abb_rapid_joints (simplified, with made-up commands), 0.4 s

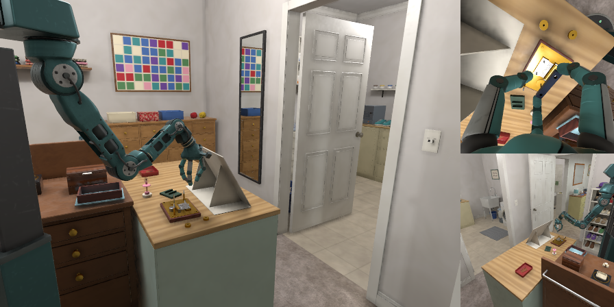R joints 14 24 100 -15 -86 -160, 529 -142 165, 0 0 -100, -79 62 0, 57, tips 0 -18 153, 40 23 153, -40 23 153. Torso joints 806. Base. Camera -422 -773 545, 88 41 -23, 43 -90 1
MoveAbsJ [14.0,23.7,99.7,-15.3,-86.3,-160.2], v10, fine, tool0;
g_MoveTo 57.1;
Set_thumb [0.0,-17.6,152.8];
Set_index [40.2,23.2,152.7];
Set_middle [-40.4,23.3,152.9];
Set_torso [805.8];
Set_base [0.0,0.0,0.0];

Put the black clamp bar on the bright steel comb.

MoveAbsJ [14.1,20.2,92.1,-15.8,-75.3,-156.9], v150, fine, tool0;
g_MoveTo 42.6;
Set_thumb [0.0,-18.3,153.0];
Set_index [34.9,19.6,151.8];
Set_middle [-35.4,19.9,152.7];
Set_base [0.1,0.0,0.0];
